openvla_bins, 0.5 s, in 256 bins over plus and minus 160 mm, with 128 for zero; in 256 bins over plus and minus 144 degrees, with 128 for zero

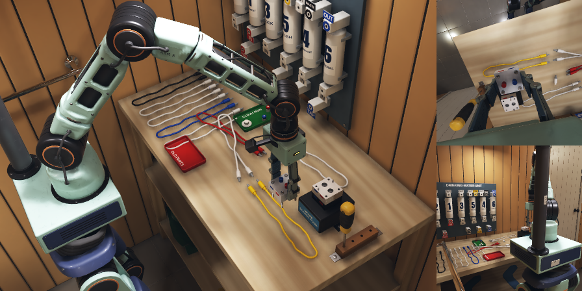R 167 98 1315, 9 70 70, -51 -58 64, 57. Base. Camera 2037, -9 -71 -70

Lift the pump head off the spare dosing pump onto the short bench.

96 159 139 128 128 128 87 128 128 128
